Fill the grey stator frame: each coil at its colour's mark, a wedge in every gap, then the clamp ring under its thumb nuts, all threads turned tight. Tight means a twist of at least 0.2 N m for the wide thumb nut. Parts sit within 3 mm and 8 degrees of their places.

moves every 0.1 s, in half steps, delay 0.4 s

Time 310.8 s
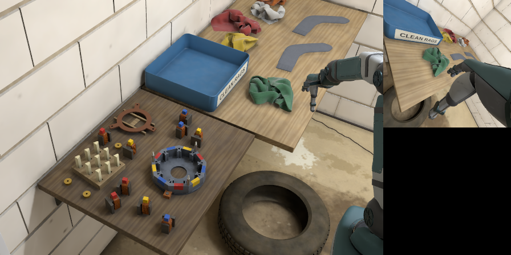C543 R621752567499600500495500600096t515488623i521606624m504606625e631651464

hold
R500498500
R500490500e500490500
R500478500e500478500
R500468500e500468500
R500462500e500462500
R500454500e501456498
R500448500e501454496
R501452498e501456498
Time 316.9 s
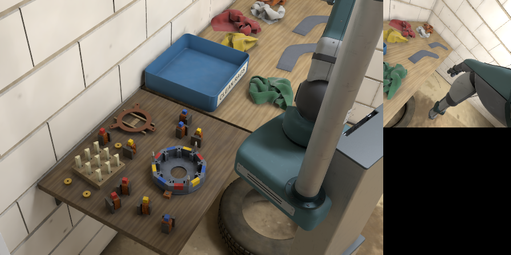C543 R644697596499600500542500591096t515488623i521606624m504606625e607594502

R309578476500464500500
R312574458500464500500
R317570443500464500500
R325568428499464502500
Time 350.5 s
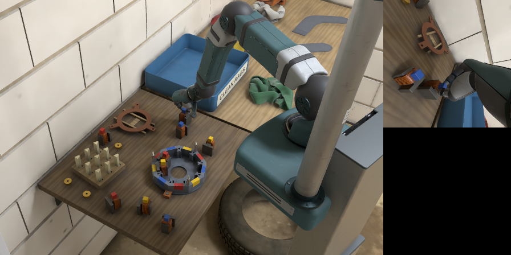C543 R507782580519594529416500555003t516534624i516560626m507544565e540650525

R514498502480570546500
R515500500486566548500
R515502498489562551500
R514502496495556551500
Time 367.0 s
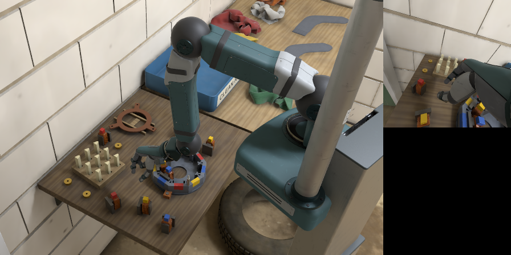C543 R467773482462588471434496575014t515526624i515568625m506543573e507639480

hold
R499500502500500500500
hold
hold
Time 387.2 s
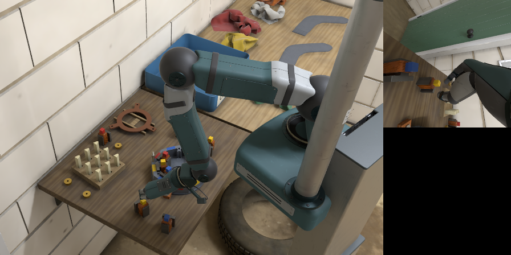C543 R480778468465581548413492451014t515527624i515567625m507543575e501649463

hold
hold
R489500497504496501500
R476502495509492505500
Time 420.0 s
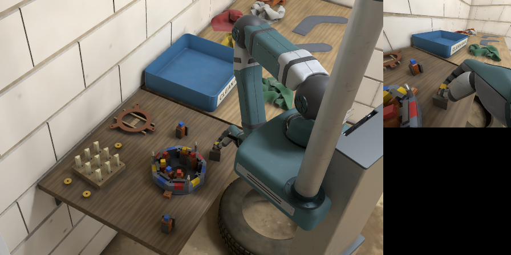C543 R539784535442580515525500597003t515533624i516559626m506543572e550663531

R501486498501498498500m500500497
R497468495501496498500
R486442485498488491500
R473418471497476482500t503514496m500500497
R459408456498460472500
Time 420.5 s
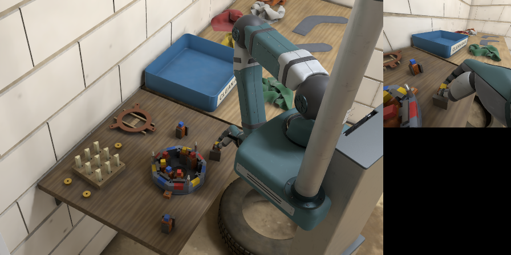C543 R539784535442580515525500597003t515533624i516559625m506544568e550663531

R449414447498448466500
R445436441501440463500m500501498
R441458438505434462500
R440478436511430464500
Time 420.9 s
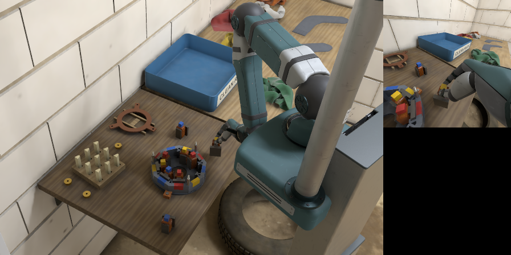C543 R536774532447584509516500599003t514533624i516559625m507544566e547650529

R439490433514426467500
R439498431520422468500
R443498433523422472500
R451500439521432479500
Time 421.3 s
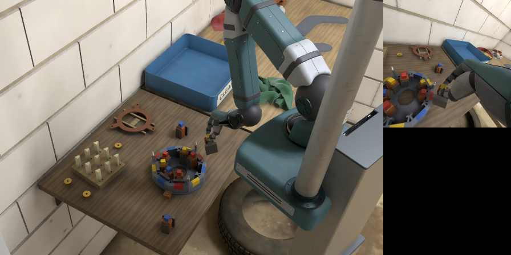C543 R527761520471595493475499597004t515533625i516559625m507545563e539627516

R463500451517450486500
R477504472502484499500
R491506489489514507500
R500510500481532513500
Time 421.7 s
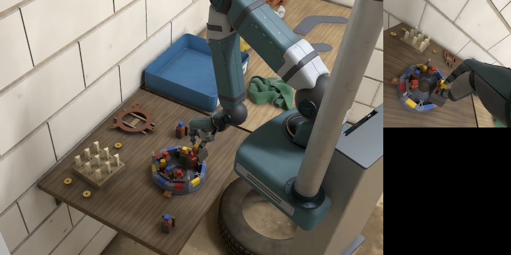C543 R516760507497600498427499569004t515533625i516559625m507545562e528621503

R505512504481536515500
R503510503486528512500
R501510502491516508500
R502514501
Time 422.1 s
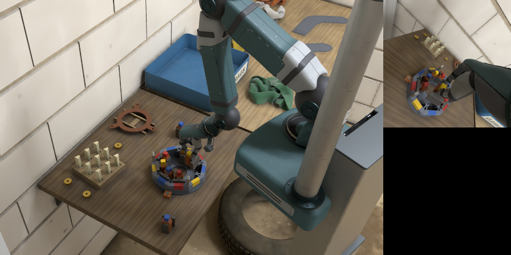C543 R511761501500600501417500556004t515533625i516559625m507545562e523622497

R502518501
R502516501
R500510500
R500504500
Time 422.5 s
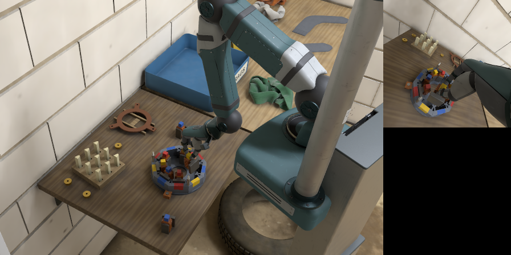C543 R511764501491599491430500571004t515533625i516559625m507545562e522626500

hold
R502498501
hold
hold
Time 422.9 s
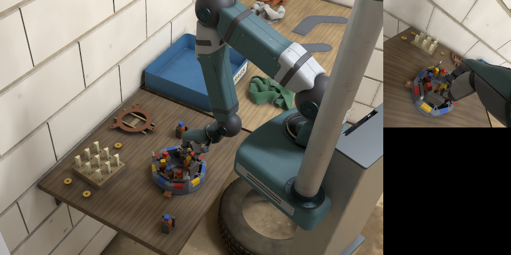C543 R511767501491599491430500572004t515533625i516559625m507545562e521630501

hold
R502500501498506501500
R501502502494510505500
R501506502494510505500
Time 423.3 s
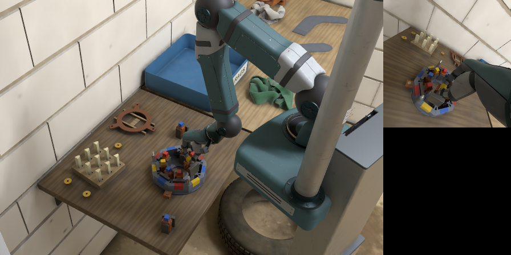C543 R512767501491599491430500572004t515533625i516559625m507545562e521630501

R502510501497508503500
R504510501
R502508501
R500504500
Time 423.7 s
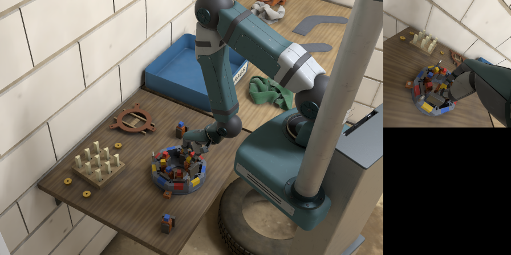C543 R512768501489599490433500574004t515533625i516559625m507545562e521631501

hold
hold
Rt503514496i502487496
hold
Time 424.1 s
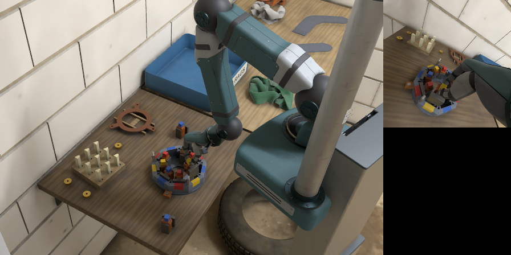C543 R512770501487599489436501576004t515533625i516559625m507545562e520634502

hold
hold
hold
hold
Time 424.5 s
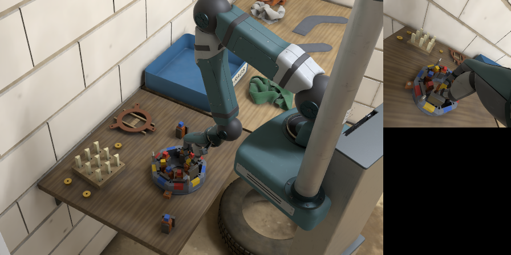C543 R512771501487599489435501576004t515533625i516559625m507545562e520634502

R500500500
hold
R499502498
hold
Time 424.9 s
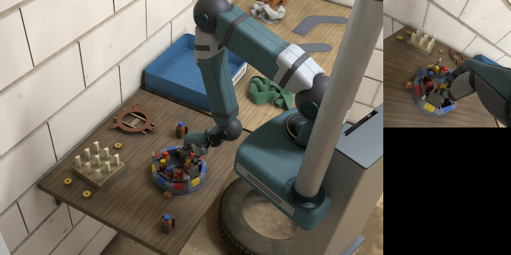C543 R512771501487599489435501576004t517533625i516559626m507545562e520634502

R501502498500500500500
hold
R501500498t500514495i502486495
R499500498500498500500
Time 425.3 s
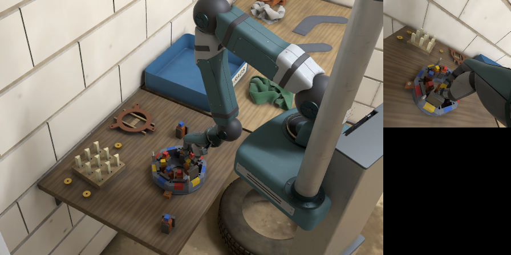C543 R512771501487599488435501576004t517533625i516559626m507545562e520635502

R499502496
R499504496
R501504498
R502506501
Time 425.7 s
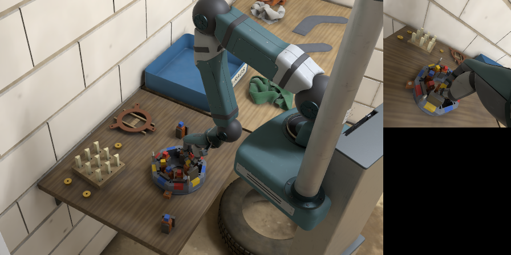C543 R512772501487598488435501576004t516533625i516559626m507545562e520636502

R503508503501500498500
Rt502512497
hold
R501498498500500500500
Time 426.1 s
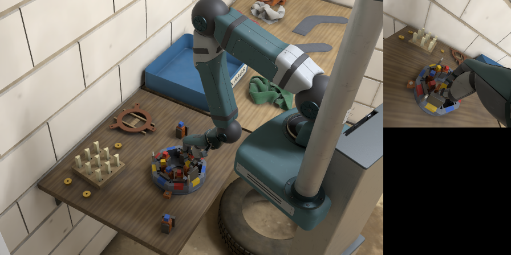C543 R511772500487599488435501576003t515534624i516560626m507545562e519636502

hold
hold
hold
hold
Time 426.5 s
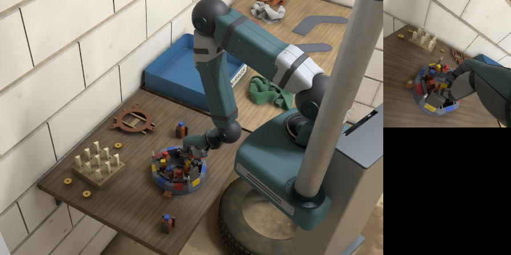C543 R512773501488599489435501576003t515535624i515560626m507545562e519637502

hold
R501498498
R501492498
R501482498
R500474500
R499476502505494497500
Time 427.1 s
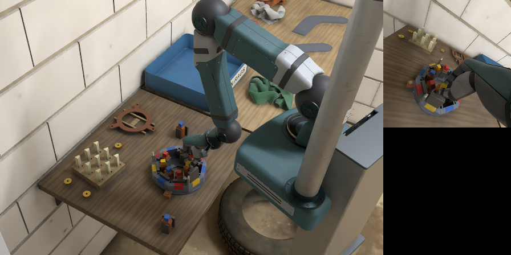C543 R512773500488599488435501576003t515535624i515560626m507545562e519637502

R501482504507488496500
R499490504506492495500
R499496502
hold
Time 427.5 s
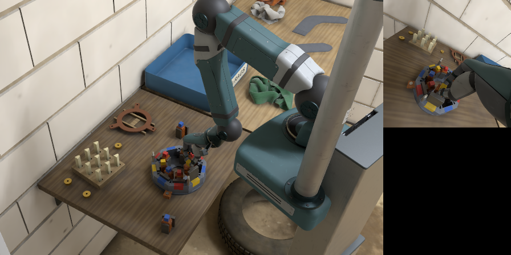C543 R512770500488599488434501576003t516534625i516559626m507545562e520634501

R500498500500500500500
hold
hold
hold
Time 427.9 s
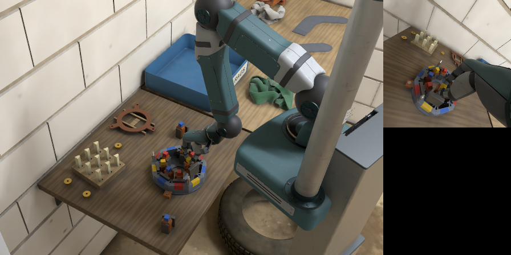C543 R512768501491599491431500572003t516533625i516559626m507545562e521631501

R501502502498506501500
R501508504494510505500
R501510504
R501510502
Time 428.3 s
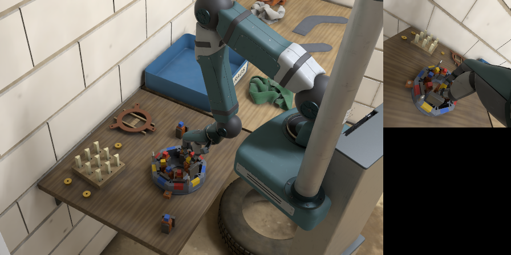C543 R512768501491599491431500572004t516533625i516559626m507545562e521631501

hold
R500500500500500500500
hold
hold
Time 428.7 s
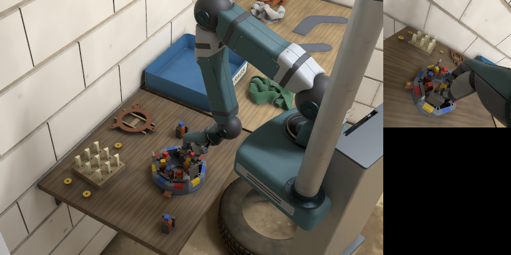C543 R512770501489599489434501575004t516533625i516559626m507545562e520633502

hold
hold
hold
hold
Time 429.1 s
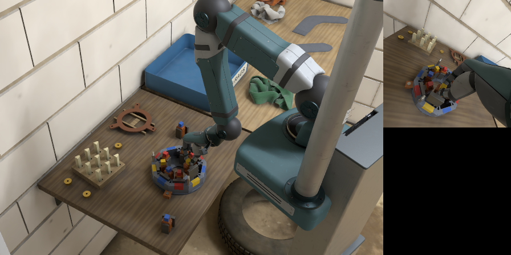C543 R511771501489599489434500575004t516533625i516559626m507545562e520634502

R502500501
hold
R501502498
hold
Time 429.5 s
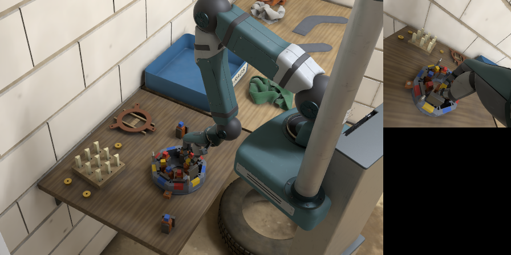C543 R511771501489599489434500575004t516533625i516559626m507545562e520634502

R501502498
hold
R502502499
R501502498
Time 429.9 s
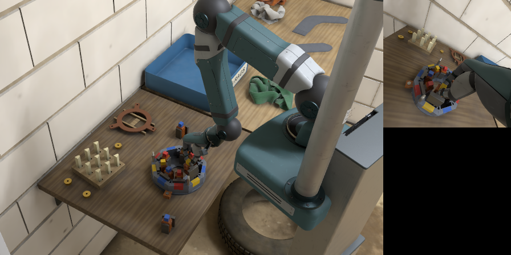C543 R512771501489599489434500575004t516533625i516559626m507545562e520635502

R499502498
R499500498500498500500
R501502496
R501504498
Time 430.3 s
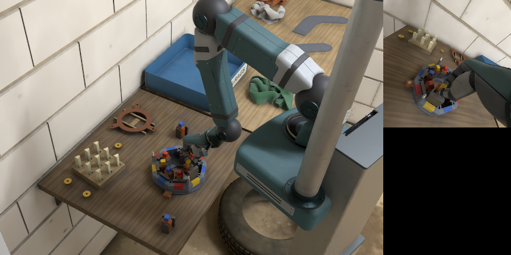C543 R512772501489599489434500575004t516533625i516559626m507545562e520635502

R502506501
hold
R501500502
hold
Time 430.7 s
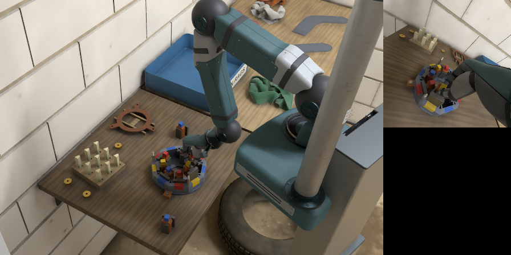C543 R512773500489599489433500575004t516533625i516559626m507545562e519636502

hold
hold
R503502503500502500500
R505506504
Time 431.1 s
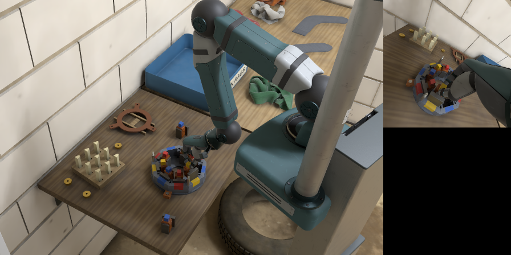C543 R512774501489599489433500575004t516533625i516559626m507545562e519638502

R505512504500502500500
R505518504
R503524503
R502526501t501510497i502489497
R502522501t500503499i501496499
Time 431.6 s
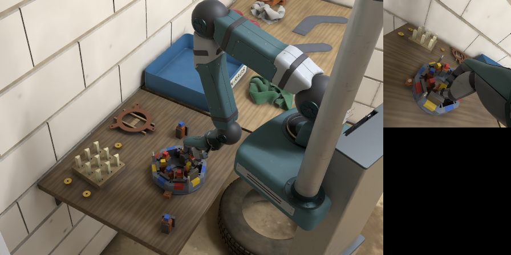C543 R512775501489599490434500575004t516533625i516559626m507545562e519639503

R502514501t500499500i500501500
R502506501t500497500i499503500
Rt500495500i499505500
Rt500494499i499506499m500499505
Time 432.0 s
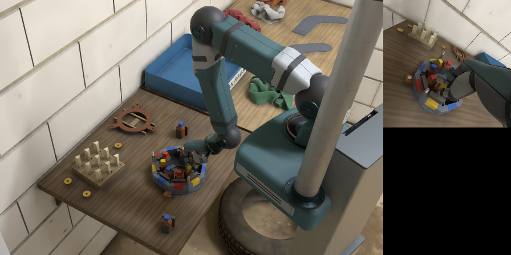C543 R513780501489599490434500576004t516533625i516559626m507545562e518644504

Rt500497499i500504499m500499504
Rt500499500m500499508
R499492502t500499500i500501500m500500504
R500470506502498501500i500501500
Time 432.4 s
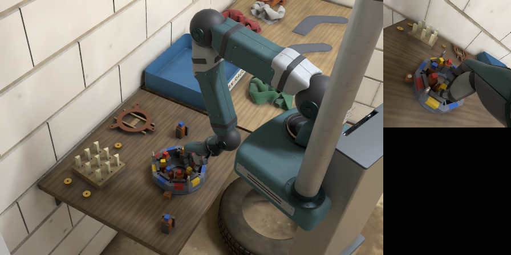C543 R513782502489599490434500576010t515529625i515563626m507545562e518646505

R497454522505498497500m500500502
R492450554511494493500
R486462588516490488500m500500502
R483480612519488485500m499500502
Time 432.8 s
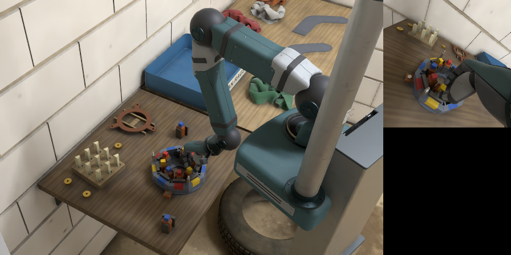C543 R513780502489599490434500575013t515527624i515567625m507543570e518646505

R481498624522484484500m499500502
R482514628522482482500m500500502
R484526629521480479500m500500502
R483528626521478479500
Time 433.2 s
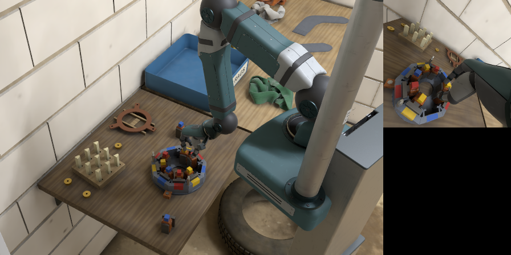C543 R511772515495600498430498572014t515526624i515568625m507543571e524634507

R485522612520480483500
R491510585514486488500
R495502551509490492500
R497500522
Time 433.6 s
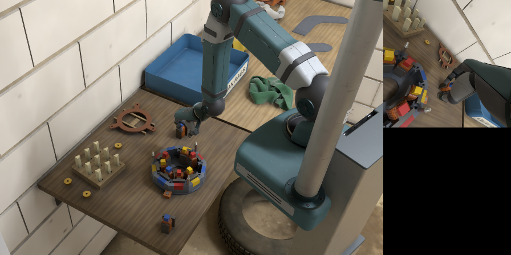C543 R507775543508599514421498561014t515526624i515568625m506543574e532634515

R500500506
hold
R501500498500500500500
R501500498
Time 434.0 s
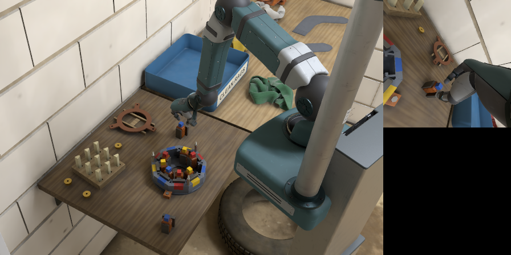C543 R505777558515596524415500553014t515526624i515568625m506543574e535639519

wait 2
R493506510
R487514517499502502500
R488522513
R494528505
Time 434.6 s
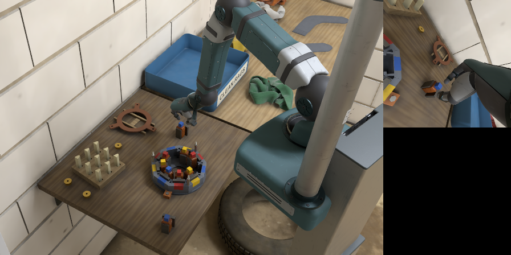C543 R505777559515596524415500553014t515526624i515568625m506543574e535639519

R500526500
R500518500
hold
R500502500
